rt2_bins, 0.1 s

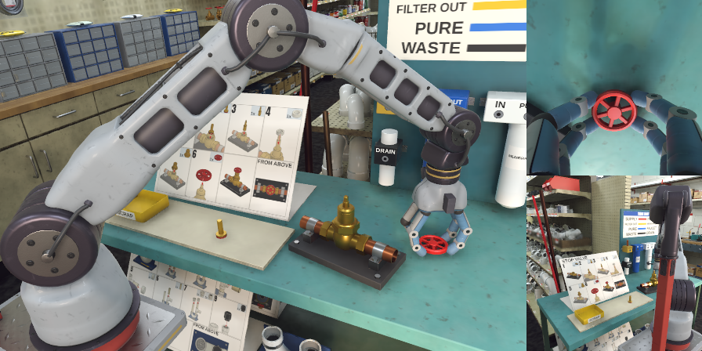R 757 -490 15, 0 0 -100, 46 -89 0, 39, tips 19 -27 145, 18 28 146, -18 27 146, -18 -27 146. Camera 20 -535 514, 78 46 -43, 47 -88 -7

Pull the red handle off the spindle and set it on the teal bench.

0 128 128 128 128 128 128 176 128 128 128 128 129 128 128 129 128 128 128 128
